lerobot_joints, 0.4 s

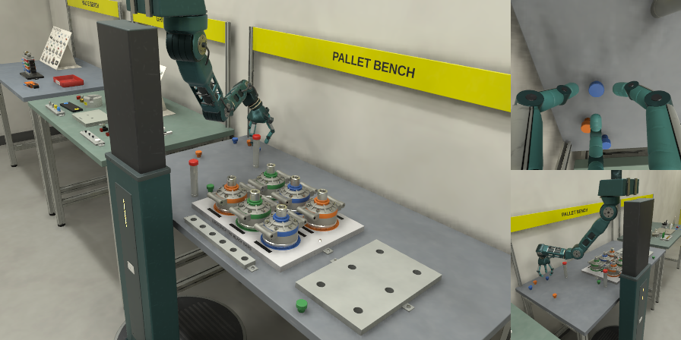R joints -30 33 68 -36 -84 -115, 550 195 41, 0 0 -100, -81 59 0, 56, tips 0 -36 152, 31 18 152, -31 18 152. Torso joints 762. Base. Camera -703 -1253 764, 59 69 -41, 77 -64 2
{"j1.pos": -29.8, "j2.pos": 32.6, "j3.pos": 67.8, "j4.pos": -36.4, "j5.pos": -83.5, "j6.pos": -115.3, "grip.pos": 38, "thumb_x.pos": 0.0, "thumb_y.pos": -36.3, "thumb_z.pos": 151.9, "index_x.pos": 31.2, "index_y.pos": 18.0, "index_z.pos": 152.5, "middle_x.pos": -31.4, "middle_y.pos": 18.1, "middle_z.pos": 152.5, "t1.pos": 761.5, "forward.pos": 0.0, "left.pos": 0.0, "turn_left.pos": 0.0}

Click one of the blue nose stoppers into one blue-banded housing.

{"j1.pos": -30.0, "j2.pos": 32.7, "j3.pos": 67.3, "j4.pos": -36.4, "j5.pos": -83.2, "j6.pos": -114.7, "grip.pos": 38, "thumb_x.pos": 0.0, "thumb_y.pos": -36.4, "thumb_z.pos": 151.9, "index_x.pos": 31.2, "index_y.pos": 18.4, "index_z.pos": 152.5, "middle_x.pos": -31.8, "middle_y.pos": 18.4, "middle_z.pos": 152.2, "t1.pos": 761.5, "forward.pos": 0.0, "left.pos": 0.0, "turn_left.pos": 0.0}
